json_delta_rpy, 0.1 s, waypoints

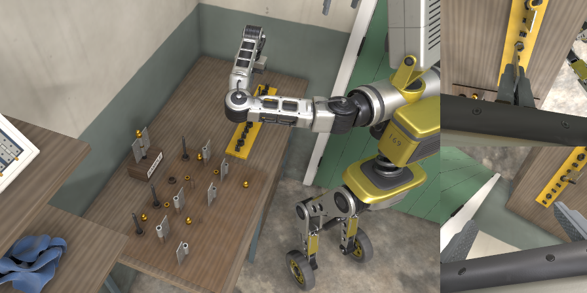R 404 -4 477, 0 0 -100, 0 100 0, 110. L 434 317 224, -1 0 -100, -72 -69 0, 3. Base. Camera -488 846 1082, 59 -26 -76, -40 -92 0

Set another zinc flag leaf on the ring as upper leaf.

{"right": {"position": {"x": 0.1, "y": -0.5, "z": -0.8}}, "left": {"position": {"x": 20.5, "y": -30.7, "z": 4.3}, "rotation": {"roll": 0.2, "pitch": -0.5, "yaw": -0.1}, "grip": 0.00}}
